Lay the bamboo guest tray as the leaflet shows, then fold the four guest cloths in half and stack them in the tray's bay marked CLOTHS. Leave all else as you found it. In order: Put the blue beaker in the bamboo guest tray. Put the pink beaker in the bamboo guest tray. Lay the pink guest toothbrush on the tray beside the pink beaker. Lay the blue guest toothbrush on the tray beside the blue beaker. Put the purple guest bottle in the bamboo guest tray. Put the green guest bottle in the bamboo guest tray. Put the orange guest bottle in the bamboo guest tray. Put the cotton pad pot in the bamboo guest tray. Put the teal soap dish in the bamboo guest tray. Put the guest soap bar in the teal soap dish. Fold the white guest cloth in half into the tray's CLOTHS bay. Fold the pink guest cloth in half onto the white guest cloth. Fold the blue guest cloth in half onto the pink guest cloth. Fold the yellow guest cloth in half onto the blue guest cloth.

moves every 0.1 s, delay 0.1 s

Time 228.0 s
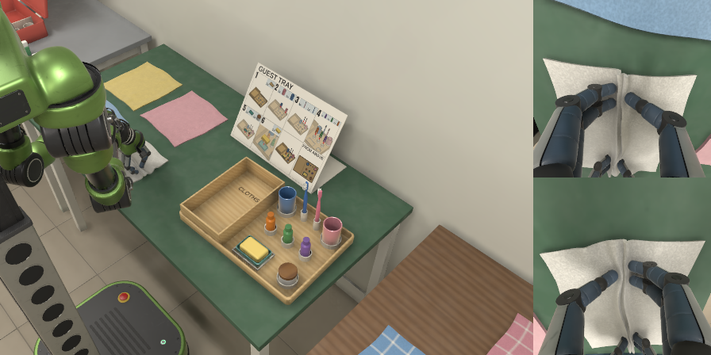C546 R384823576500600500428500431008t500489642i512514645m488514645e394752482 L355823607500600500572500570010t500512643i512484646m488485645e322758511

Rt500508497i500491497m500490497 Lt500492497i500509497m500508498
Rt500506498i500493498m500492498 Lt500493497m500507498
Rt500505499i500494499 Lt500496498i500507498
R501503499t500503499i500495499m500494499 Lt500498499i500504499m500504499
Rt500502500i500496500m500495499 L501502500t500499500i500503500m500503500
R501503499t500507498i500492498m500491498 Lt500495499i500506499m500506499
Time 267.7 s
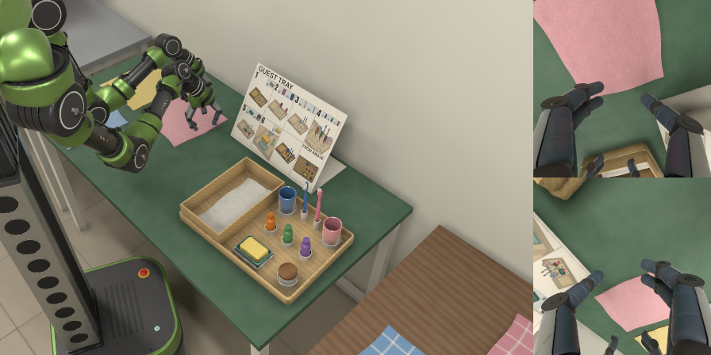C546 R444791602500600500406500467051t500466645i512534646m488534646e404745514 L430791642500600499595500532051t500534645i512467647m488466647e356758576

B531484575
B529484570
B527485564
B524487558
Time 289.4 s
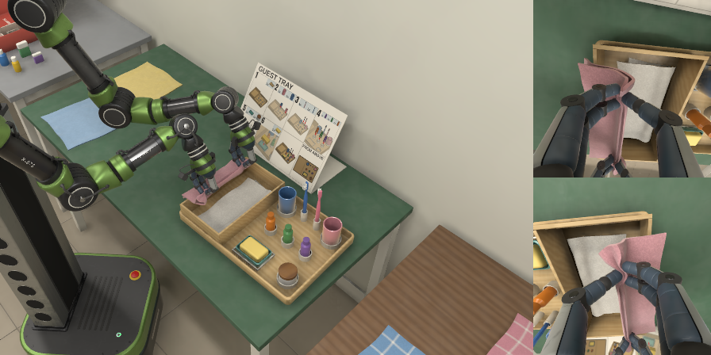C546 R451798524500600500428500569000t500492643i512509645m488510645e368751486 L480797554500600500572500431001t500508643i512489645m488491645e381752571

hold
L499499499
hold
R499500499 L499500499
R500501498 L500501499
R501503497 L501503498
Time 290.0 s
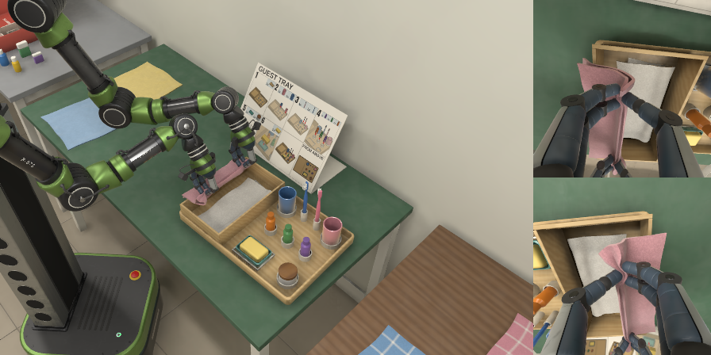C546 R451798524500600500428500569000t500492643i512509645m488510645e368751486 L480798554500600500572500431001t500508643i512489645m488491645e381752571

R502506496 L502506496
R504509495 L503509495
R505511493 L505511494
R505513493 L505512493
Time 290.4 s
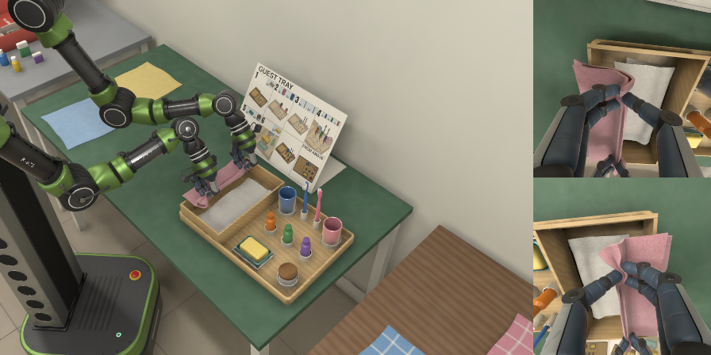C546 R452801522500600500428500569000t500492643i512509645m488510645e369751485 L481800553500600500572500431001t500508643i512489645m488491645e382752571

R505513492 L506513493
R506514492 L506513493
R506513492 L506513493
R506513492 L506513493
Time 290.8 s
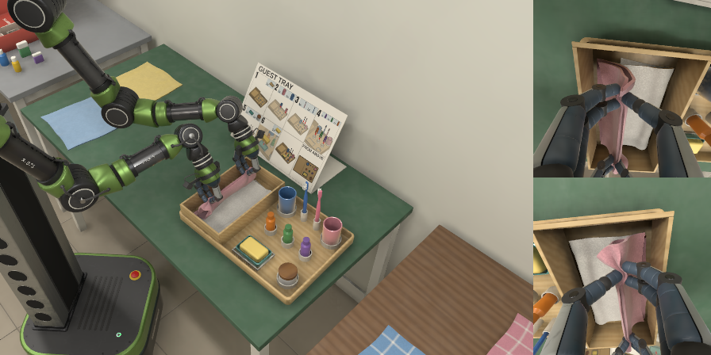C546 R454805520500600500428499569000t500492643i512509645m488510645e369751484 L483805551499600500572500431001t500508643i512489645m488491645e384751570

R506512493 L506512493
R506511493 L506511493
R506510492 L506510493
R506509492 L506509493
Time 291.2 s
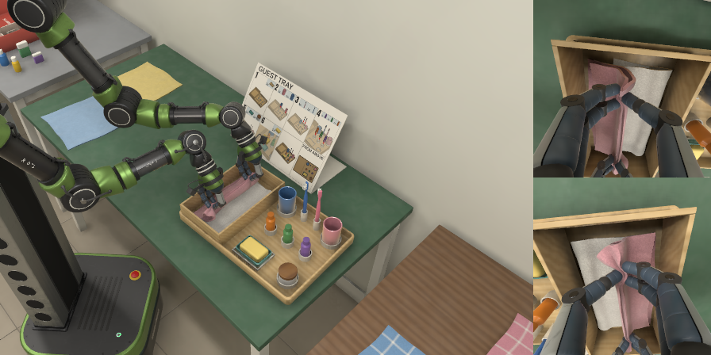C546 R457809518500600500428499569000t500492643i512509645m488510645e370751484 L486809548500600500572500431001t500508643i512489645m488491645e387750569

R506509492 L507508493
R506508493 L507508493
R507508492 L506508493
R507506492 L506506493
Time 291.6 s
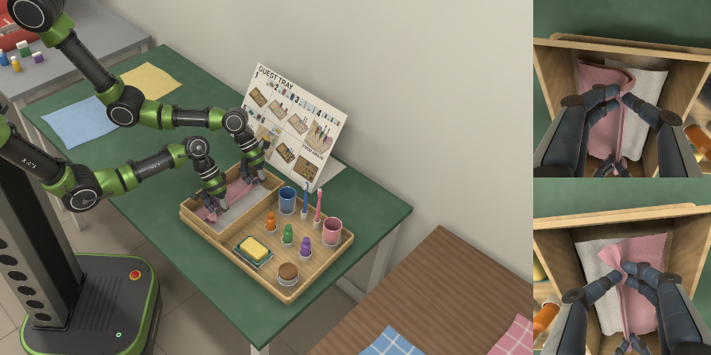C546 R459812516500600500427499569000t500492643i512509645m488510645e372750484 L488812546500600500572500431001t500508643i512489645m488491645e390748568

R506505492 L507504493
R506504493 L507503493
R505503493 L506503493
R504503494 L504502494
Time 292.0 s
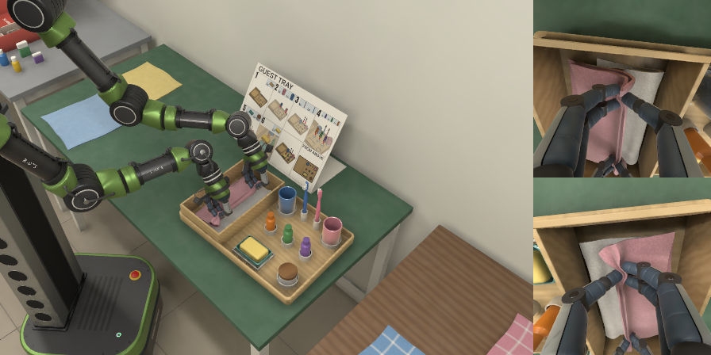C546 R461814513500600500428499569000t500492643i512509645m488510645e373750483 L490814544500600500572500431001t500508643i512489645m488491645e393746567

R503502495 L503501496
L502500497
hold
hold
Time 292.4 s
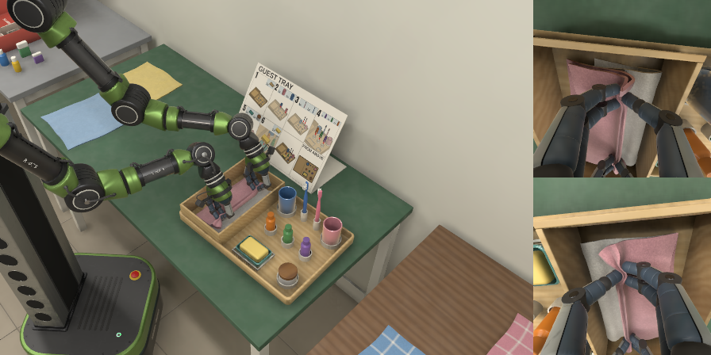C546 R462815512500600500428499569000t500492643i512509645m488510645e374750483 L492814543500600500572500431001t500508643i512489645m488491645e394746567

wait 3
R499499499t500509497i500493498m500491497 Lt500491496i500508497
R500498499t500507497i500495498m500493497 Lt500493497i500507498m500506498
R500498499500500499500t500506498i500496499m500493498 Lt500494498i500506498m500505498
Rt500503499i500498499m500496498 L500498499t500497499i500504499m500503499
Rt500497501i500502501m500501500 Lt500503501i500499500m500498500
R499499499t500493501i500505501m500504500 Lt500507502i500497501m500495501
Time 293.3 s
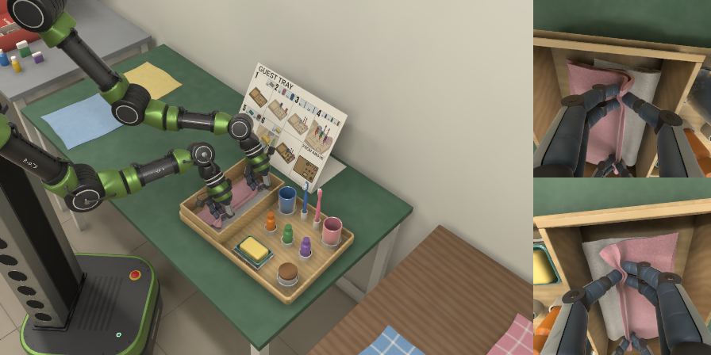C546 R463814512500600500427500569002t500491644i512510645m488511646e374750483 L492814543500600500572500431002t500509643i512489646m488490646e394745567

Rt500493502i500505501m500504501 Lt500507502i500496501m500495501
Rt500494502 Lt500506502
Rt500495501i500504501m500504501 Lt500505500i500496500m500496500
R500498499t500497500i500503500m500503500 L499498500t500503500i500497500
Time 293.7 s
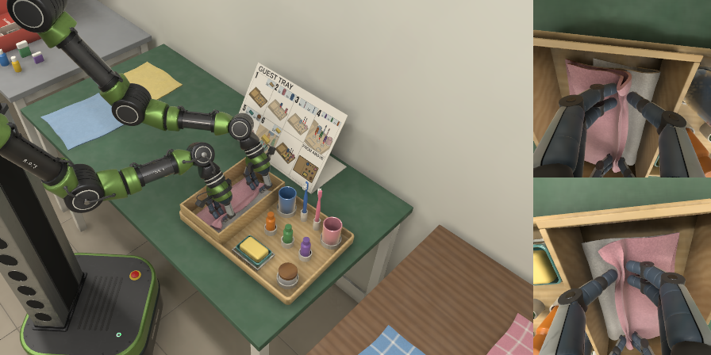C546 R463814512501600500428500569014t500484646i512515646m488515647e374750483 L492814543500600500572500431014t500516646i512485646m488485647e394745567

R500497499t500497500i500504500m500504500 L499497499t500503500i500496500m500496500
R500496499 L500496499
R500496499t500497500i500504500m500503500 L500496499t500503500i500496500m500496500
R500495499t500497500m500503500 L500495499
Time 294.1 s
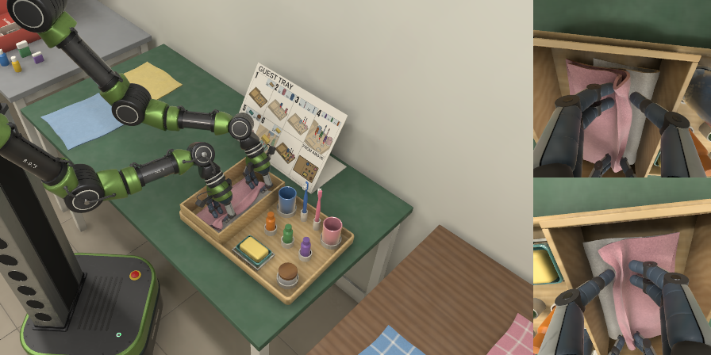C546 R463814512501600500428500569021t500480646i512518647m488519647e374750483 L492813542500600500572500431021t500520646i512481646m488481647e394745567

R500495499t500497500i500503500m500503500 L500494499t500504500i500496500m500496500
R500494499t500497500i500503500m500503500 L500493498
R500492499t500497500i500503500m500503500 L500492498t500504500i500497500m500496500
R500489499t500497500i500503500m500503500 L500490499
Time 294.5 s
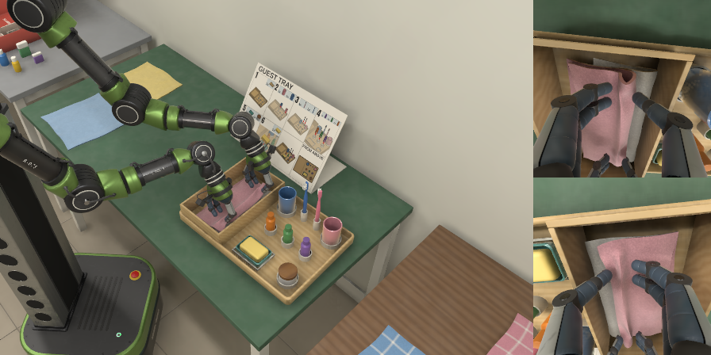C546 R463812512501600500428500569028t500477646i512522647m488522647e374750483 L492812542500600500572500431029t500524646i512477647m488478647e394745566

R499487499t500497500i500503500m500503500 L499487499t500503500i500497500m500497500
R499485499t500497500i500503500m500503500 L499484500
R498483500t500497500i500503500m500503500 L498483500t500503500i500496500m500497500
R497481502i500503500m500503500 L497481502
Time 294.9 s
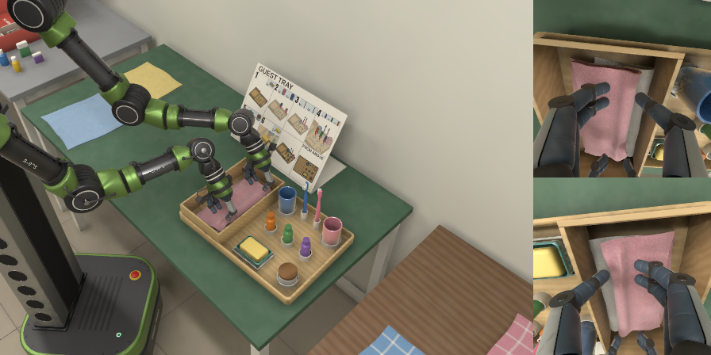C546 R463808511501600500428500569035t500473646i512525647m488525647e374750483 L493808542500600500572500431036t500527646i512475647m488474647e394745566

R495480503t500497500i500503500m500503500 L495480503t500503500i500496500m500496500
R493478506i500503500m500503500 L492477506
R490476507t500497500i500503500m500503500 L490476508t500503500i500497500m500496500
R489475508t500497500i500503500m500503500 L489475509
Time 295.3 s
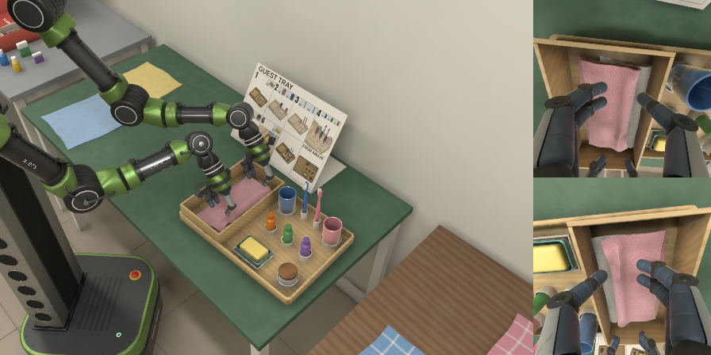C546 R462803512501600500428500569041t500470646i512528647m488528647e373750483 L492802543500600500572500431042t500530646i512471647m488471647e393746567

R489476508i500503500m500503500 L490476508t500503500i500498500
R491481507 L491481507
R493486506 L493486505
R496492503 L495491503
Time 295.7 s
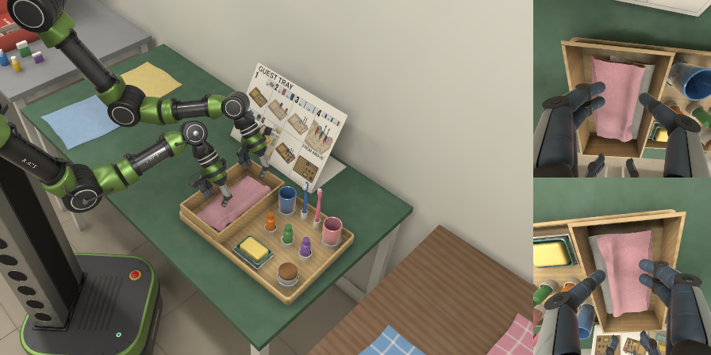C546 R459795515501600500428500569047t500468646i512532647m488532647e372750484 L488794546500600500572500431047t500533646i512469647m488468647e390748568

R498495501
hold
hold
hold
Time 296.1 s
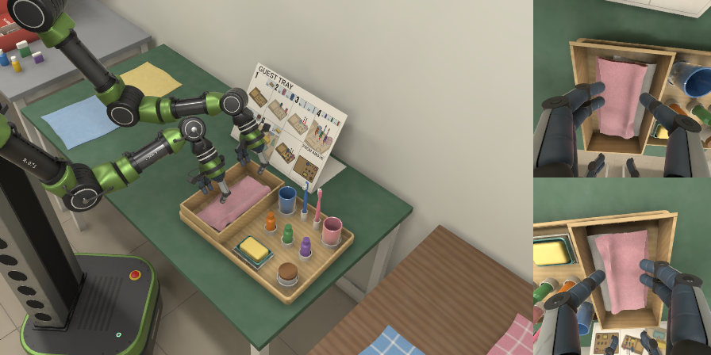C546 R459793516501600500428500569047t500468646i512532647m488532647e372750484 L487793547500600500572500431048t500533646i512468647m488468647e389748568

R497499502500499500500 L496499503500499500500
R494499506500497500500 L492499508500497500500
R489499512500495500500 L485499517500495500500
R484499519500493500500 L477498525500493500500
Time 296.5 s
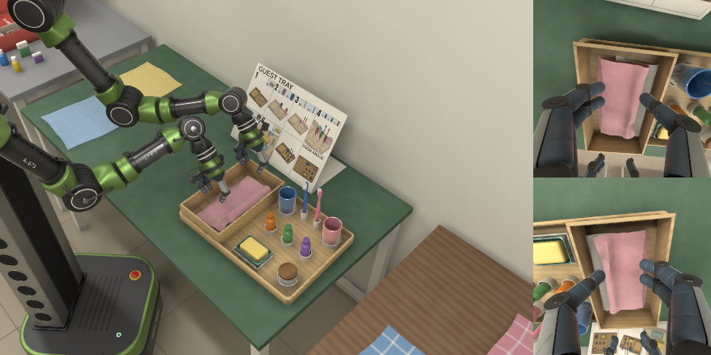C546 R457793518500600500426500567047t500468646i512532647m488532647e371751484 L486793549500600500574500433048t500533646i512468647m488468647e387749569

R479498527500491500500 L469497535500491500500
R475497533500489500500t500499500 L461498543500489500500i500499500m500499500
R472497537500487500500 L457498548500487500500
R471498539500486500500 L454498550500487500500
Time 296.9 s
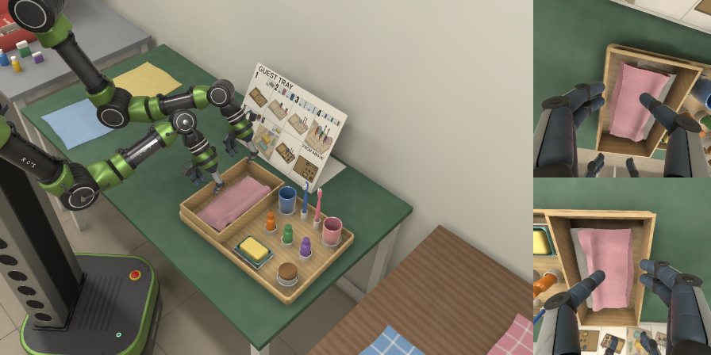C546 R450792528500600500419500558048t500467646i512532647m488532647e367751486 L475792562500600500581500442048t500533646i512468647m488468647e375754573

R471498541500486500500 L453498551500486501500
R471498541501486500500 L453498551500486501500
R470498542501486500500 L452497550501486501500
R470498542501486500500 L452497550501486501500
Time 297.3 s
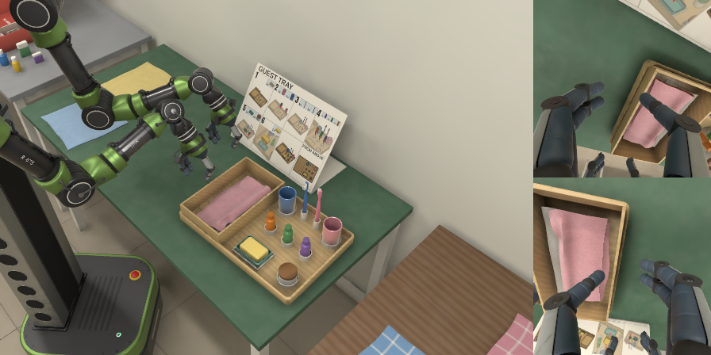C546 R441792541501600500410500544048t500467646i512532647m488532647e364752490 L460792579500600499589500455049t500533646i512468647m488468647e361758576

R471498542500486500500 L452497549501486500500
R471497542500486500500 L452498549500486500500
R471497543500486500500 L451498549500486500500
R471497543501486500500 L452498549501486501500
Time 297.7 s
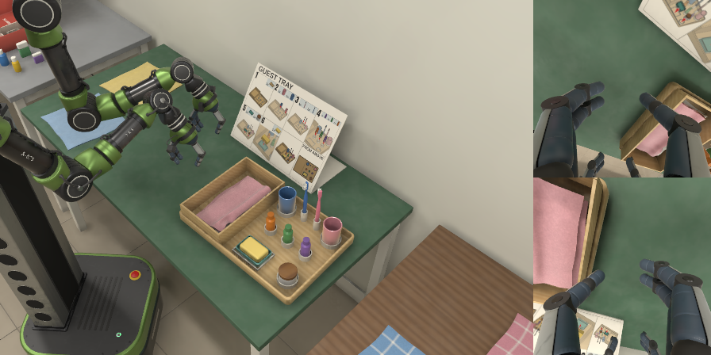C546 R432791556501600500405501530048t500467646i512532647m488532647e362751494 L445791596500600499595499470049t500533646i512468647m488468647e349759575

R472497543501486501500 L452497547501486501500
R473498541501487501500 L454497545501487501500
R476498537500488500500 L458498540501488501500
R479498532500490500500t500499500i500501500m500501500 L465498534501490500500t500501500i500499500
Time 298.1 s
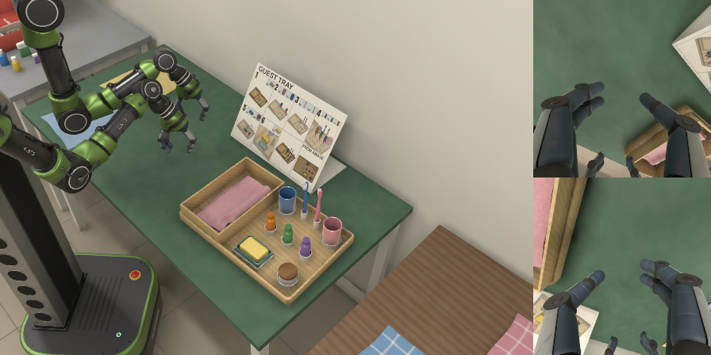C546 R424791569500600500401500515048t500467646i512532647m488532647e360749500 L430791611500600499599500485049t500533646i512468647m488468647e342759571

R484498524500492500500 L474498525501493500500
R489498516501495500500 L481499517501495500500
R494499509 L489499509
hold
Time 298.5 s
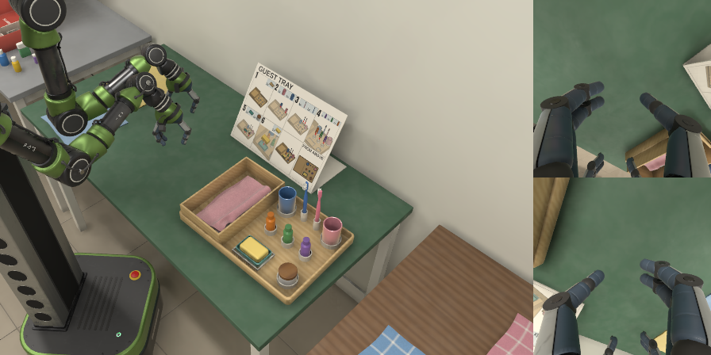C546 R420791576500600500400500508049t500466646i512533647m488533647e360748503 L424790618500600499600500491050t500534646i512467647m488468647e340759570

hold
hold
hold
B499500502
B498501510
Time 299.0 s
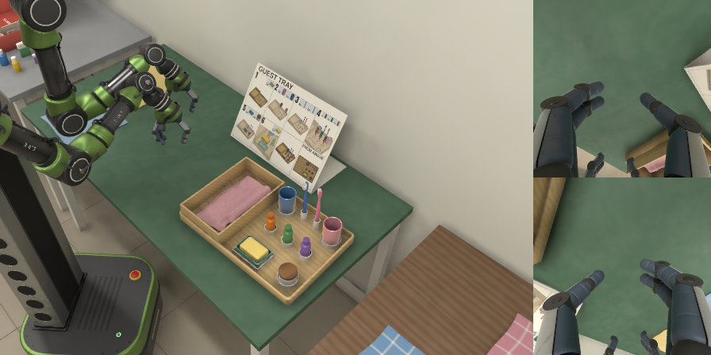C546 R419791577500600501400500508050t500466646i512533647m488533647e360747503 L423790619500600500600500492050t500534646i512467647m488468647e340759569

B495502522
B492502534
B490502545
B488503554
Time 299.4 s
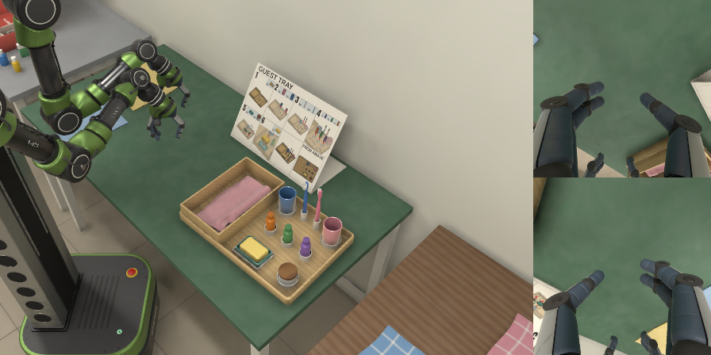C546 R410791587500600501400500498050t500466646i512533647m488533647e358747508 L409790630500600500600500502050t500534646i512467647m488468647e332759572

B485504561
B484504567
B483504573
B483504576
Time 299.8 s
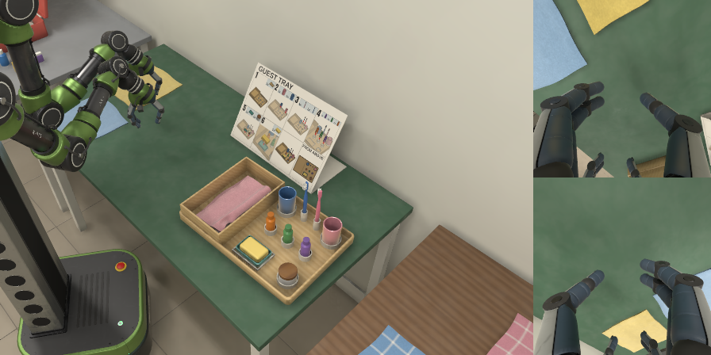C546 R388791606500600501403500478050t500466646i512533647m488533647e353747518 L378790647500600500598500522050t500534646i512467647m488468647e314759575

B482504576
B482504575
B483504572
B485503568
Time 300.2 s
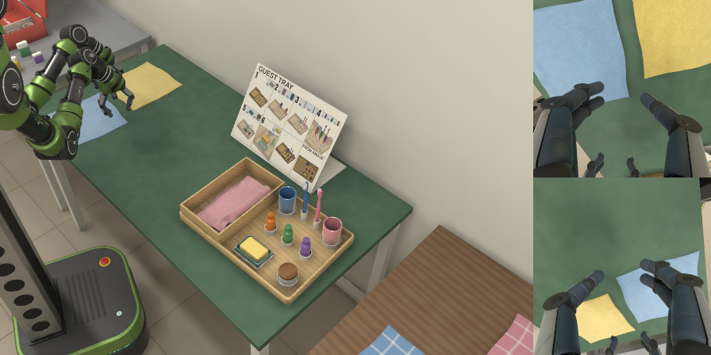C546 R358791621500600501410500456050t500466646i512533647m488533647e345747527 L340790659500600500590500544050t500534646i512467647m488468647e294759574

B486503562
R501499498 B488503553
B490503544
B492502534
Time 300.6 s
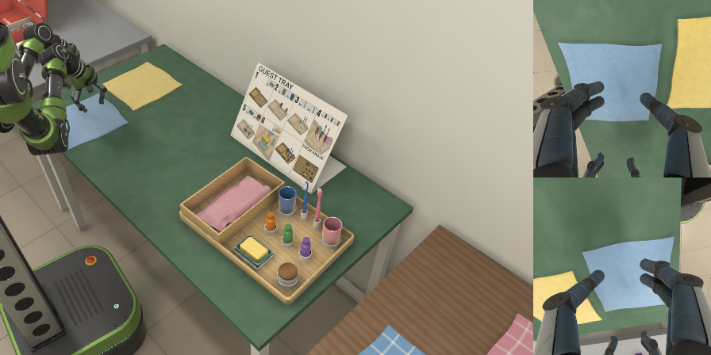C546 R336791627500600501419500441050t500466646i512533647m488533647e338747532 L311790661500600500581500558050t500534646i512467647m488468647e280759570

B495501523
B498501511
hold
hold
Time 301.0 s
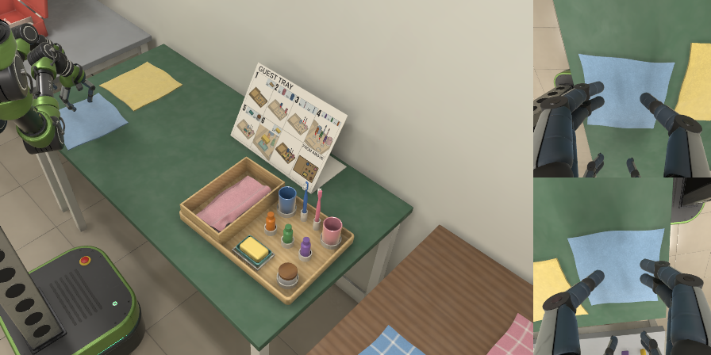C546 R330791628500600501422500438050t500466646i512533647m488533647e336748534 L303790661500600500579500562050t500534646i512467647m488468647e276759569

hold
hold
hold
R500502498 L499502498
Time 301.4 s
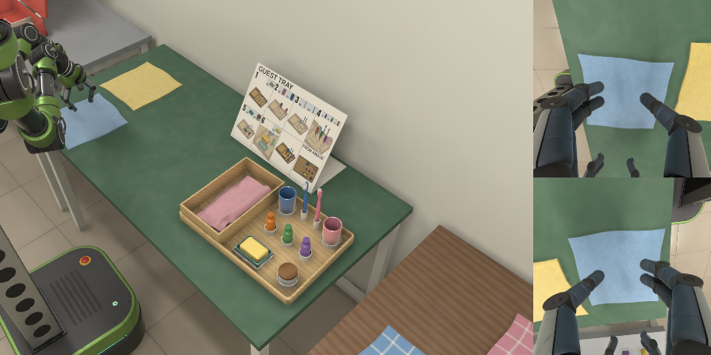C546 R330791628500600501422500438050t500466646i512533647m488533647e336747534 L304790662500600500579500562050t500534646i512467647m488468647e276759569

R500506499 L500506499
R501513499 L500513499
R500520499 L500520499
R500527499 L500527498
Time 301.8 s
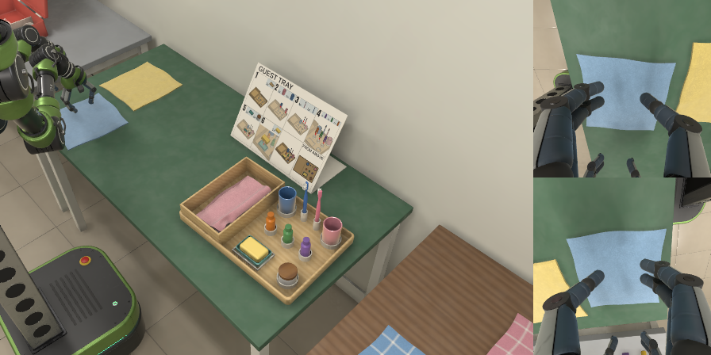C546 R330794628500600500422500438050t500466646i512533647m488533647e336748533 L304794662500600500579500562050t500534646i512467647m488468647e276759568

R500531498 L500531498
R500534498 L500534498
R500535498500499500500 L500535498501499500500
R500534499 L500535498
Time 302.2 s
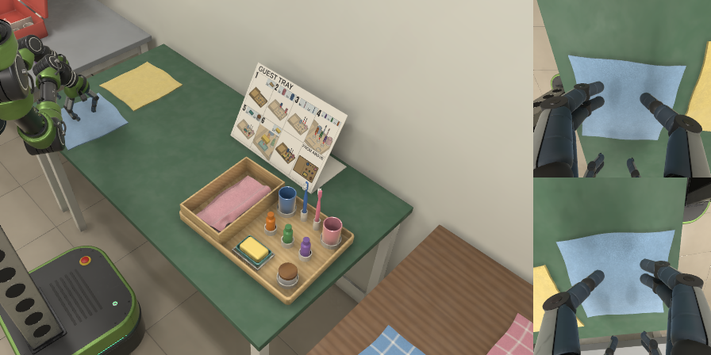C546 R330805628500600500422500438050t500466646i512533647m488533647e336748533 L304805661500600500579500562050t500534646i512467647m488468647e276759566

R500532499 L499533498
R500528499 L499529499
R500525499 L499525499
R500520499 L500520499
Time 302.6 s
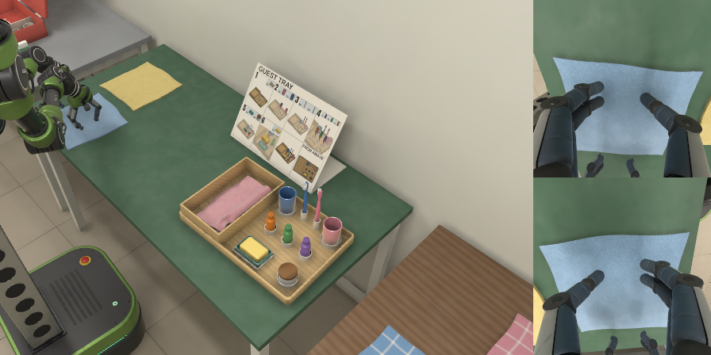C546 R330815628500600500422500437050t500466646i512533647m488533647e336747534 L303815661500600500578500562050t500534646i512467647m488468647e276759565

R500517498 L500516499
R500513498 L500513498
R500511499 L500510499
R500508499 L500508498
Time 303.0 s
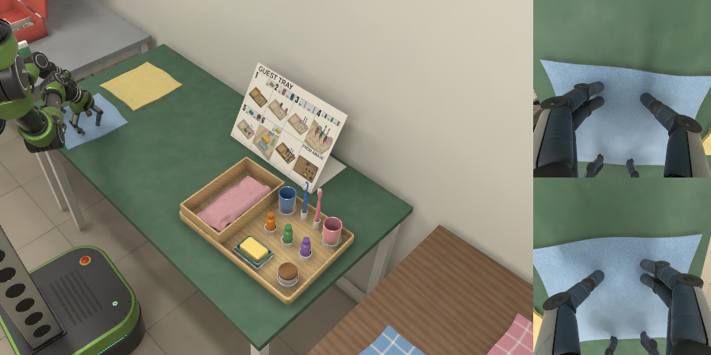C546 R330820628500600500422500437050t500466646i512533647m488533647e336747535 L303820661500600500578500562050t500534646i512467647m488468647e276759565

R500505499 L500505499
hold
hold
hold
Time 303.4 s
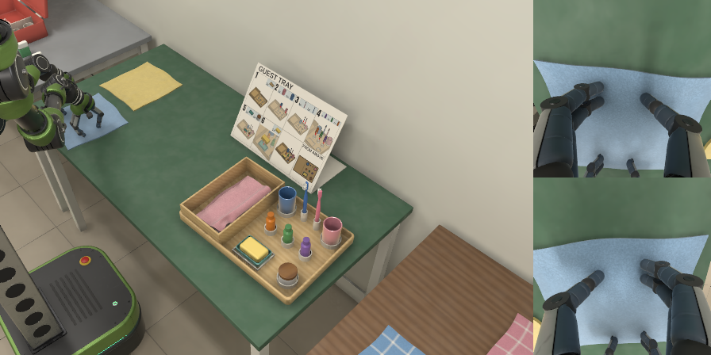C546 R330822628500600500422500437050t500466646i512533647m488533647e336747535 L303822661500600501578500562050t500534646i512467647m488468647e276759565

hold
R500500499
R500501499 L500501499
R500502499 L500502499
R500503499 L500503499
R500504499 L500503499m500499500
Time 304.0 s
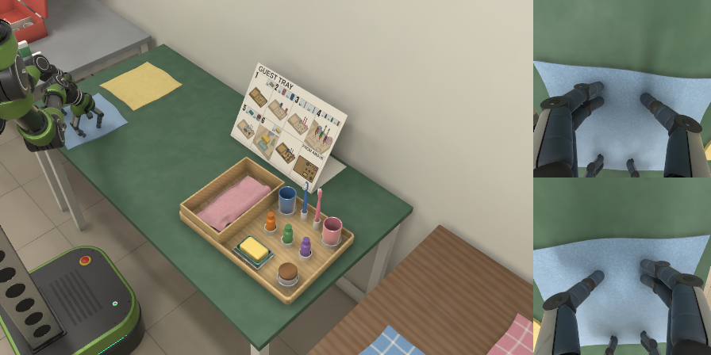C546 R330822628500600500422500437050t500466646i512533647m488533647e336747535 L303822662500600500578500562050t500534646i512467647m488468647e276759565

R500504499
hold
Rt500500499m500500499 L500502499
R500502499
hold
Rt500503500i500498500m500498500 Lt500497499i500502500m500502500
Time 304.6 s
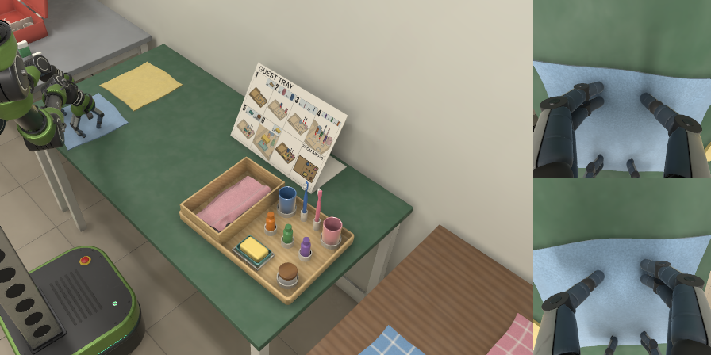C546 R330823628500600500422500437050t500466645i512533646m488533646e336746536 L304823662500600501578500562050t500534646i512467646m488467646e276759565

Rt500509499i500493499m500493499 Lt500492498i500506499m500506499
Rt500515497i500489498m500489498 Lt500487497i500510498m500510498
Rt500515496i500487498m500487498 Lt500487497i500511498m500511498
R500502499t500512497i500487498m500489498 Lt500488497i500513498m500513498
Rt500505500i500492500m500493500 Lt500493499i500509499m500509499
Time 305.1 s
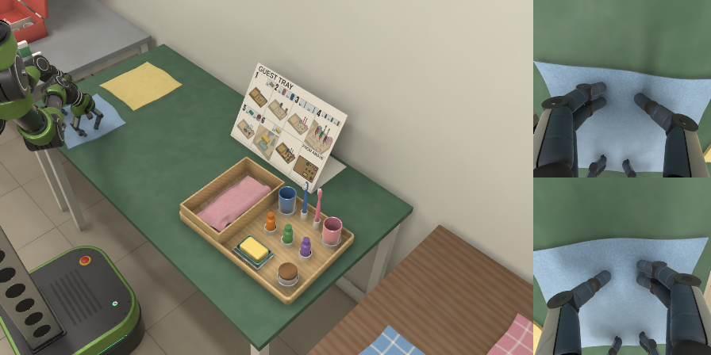C546 R330823628500600500422500437027t500480642i512525645m488524645e336746536 L303823661500600500578500562031t500522643i512473645m488474645e276759565

Rt500500501i500496500m500497500 L501501499t500498501i500505500m500505500
R501502498t500498502i500498501m500499501 Lt500501502
Rt500498502 Lt500503502i500502501m500501501
Rt500497502i500500501m500500501 L501502499i500501501
R501503498 Lt500503502
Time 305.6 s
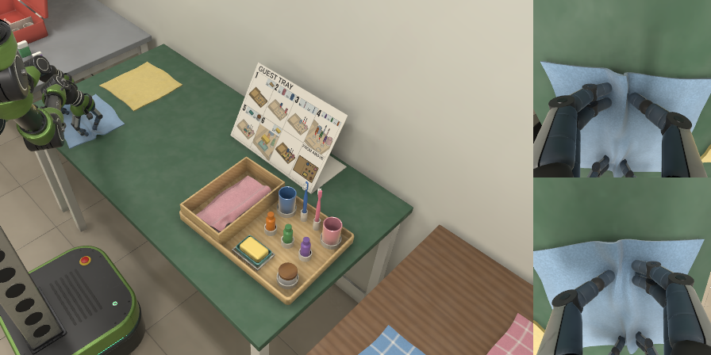C546 R330823628500600500422500437023t500481644i512521646m488521646e336746536 L303823661500600501578500562023t500519644i512478646m488479646e276759565

L501502499
Lt500503501i500500501m500500501
Rt500495501i500503501m500503501 Lt500506501i500498501m500498501
R501503499t500492501i500505501m500505501 L501502499t500508501i500496501m500495501
Rt500492501i500506501m500506501 Lt500508501i500495501m500494501
Rt500492501i500506501m500507501 Lt500508501i500495501m500494501
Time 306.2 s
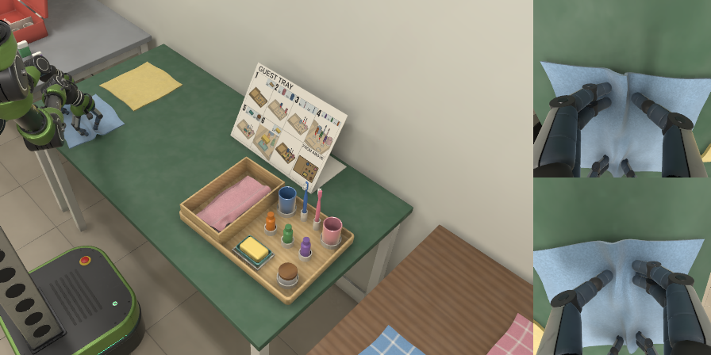C546 R330823629500600500422500437029t500477644i512522646m488522646e336746536 L303823662500600501578500562029t500523645i512477646m488477646e276759565

R500502498t500493501i500507501m500507501 L500501499t500507501i500495501m500494501
Rt500493501i500507501m500507501 Lt500507501i500495501m500494501
Ri500507501m500507501 L500502498t500506501i500494501m500493501
R500503497t500500501i500501501m500500501 Lt500499500i500500501m500500501
